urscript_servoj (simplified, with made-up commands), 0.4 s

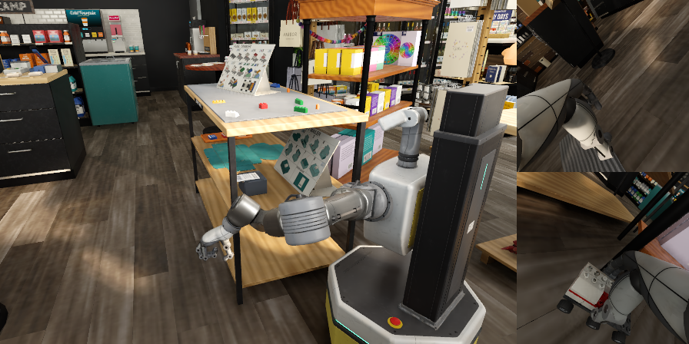R joints 12 28 40 73 43 -77 -54, 495 -658 127, 1 -1 -100, 98 22 0, 58, tips 12 12 134, 25 86 135, 7 86 135, -11 87 131. L joints 82 126 -110 139 43 -60 99, 392 591 456, 0 0 -100, -64 -77 0, 33, tips 14 -17 124, 16 -84 125, 7 -47 80, -11 -44 71. Torso joints 165. Base. Camera -424 1081 1167, 70 -60 -38, -65 -76 -2
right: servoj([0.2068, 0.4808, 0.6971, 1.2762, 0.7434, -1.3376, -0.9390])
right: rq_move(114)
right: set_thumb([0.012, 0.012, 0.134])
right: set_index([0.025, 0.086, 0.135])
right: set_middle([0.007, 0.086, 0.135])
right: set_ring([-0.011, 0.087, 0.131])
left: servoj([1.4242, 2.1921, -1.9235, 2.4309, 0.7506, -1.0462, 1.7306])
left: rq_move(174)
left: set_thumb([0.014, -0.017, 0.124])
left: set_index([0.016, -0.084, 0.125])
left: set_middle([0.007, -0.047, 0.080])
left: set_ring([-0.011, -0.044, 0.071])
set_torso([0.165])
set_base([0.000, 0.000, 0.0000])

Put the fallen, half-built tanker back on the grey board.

right: servoj([0.1160, 0.4826, 0.7817, 1.4368, 0.7856, -1.4584, -0.9137])
right: rq_move(149)
right: set_thumb([0.015, 0.048, 0.127])
right: set_index([0.023, 0.066, 0.132])
right: set_middle([0.006, 0.075, 0.133])
right: set_ring([-0.011, 0.083, 0.131])
left: set_thumb([0.014, -0.016, 0.124])
set_base([0.000, 0.000, 0.0004])
